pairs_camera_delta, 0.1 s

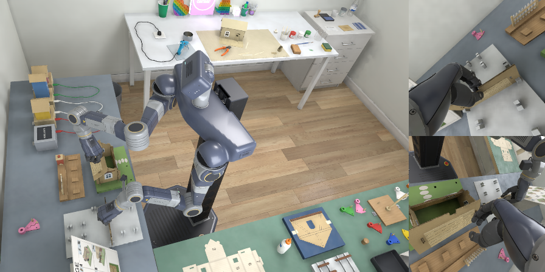R -531 98 1457, -42 56 71, 73 67 -10, 20, tips 15 29 124, 24 64 125, 7 65 125, -10 40 66, -21 39 60. L -429 366 1376, -17 65 74, 93 -14 34, 0, tips 15 -39 125, 23 -54 125, 7 -53 126, -10 -42 57, -21 -41 53. Base. Camera 2147, 17 -65 -74

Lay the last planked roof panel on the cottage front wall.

R: position x=-6 y=+6 z=-6 rotation rx=-3.0 ry=+8.7 rz=+1.8 thumb thumb_x=+0 thumb_y=+0 thumb_z=+0 index index_x=+0 index_y=+0 index_z=+0 middle middle_x=+0 middle_y=+0 middle_z=+0 ring ring_x=+0 ring_y=+0 ring_z=-1 little little_x=+0 little_y=+0 little_z=+0 | L: position x=+0 y=+0 z=+0 thumb thumb_x=+1 thumb_y=-9 thumb_z=-3 index index_x=+0 index_y=+1 index_z=+0 middle middle_x=-1 middle_y=+7 middle_z=-3 ring ring_x=+0 ring_y=+0 ring_z=+0 little little_x=+1 little_y=+1 little_z=+1 | base forward=+0 left=+0 turn_left=+0.0
